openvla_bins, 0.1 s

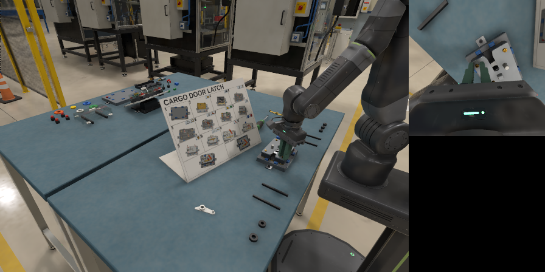R 298 71 854, -2 86 51, -44 -47 77, 14. Base. Camera 553, 2 -86 -52

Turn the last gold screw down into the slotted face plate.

127 128 128 129 92 106 31 128 128 128
